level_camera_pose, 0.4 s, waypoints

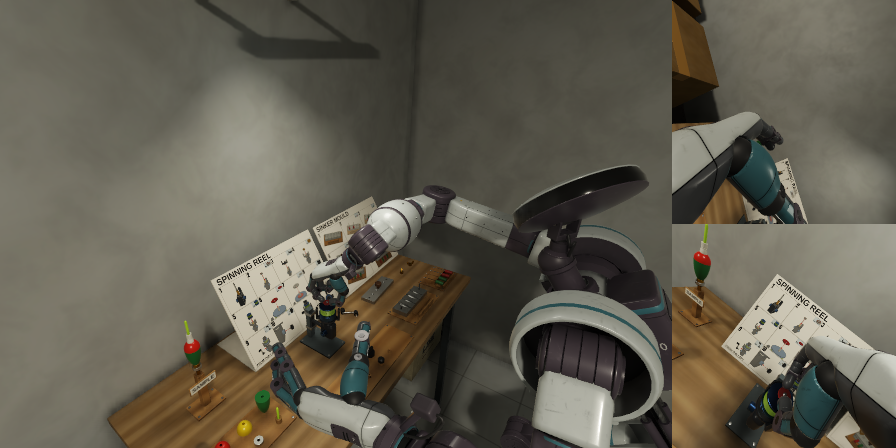R -44 649 863, -3 100 3, -88 -4 48, 6, tips 24 38 133, 27 73 135, 9 56 80. L -33 408 436, -14 -12 98, 97 -24 11, 119, tips 21 14 152, 30 -130 154, 6 -130 154. Base. Camera 817, -1 41 91, 100 3 0
R489662466497600503412496548006t500500500i500500500m500500500 L492602359486488598597476511119t500500500i500500500m500500500 B500500500

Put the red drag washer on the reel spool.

R489664466497600503412496548000t501504499i501496499
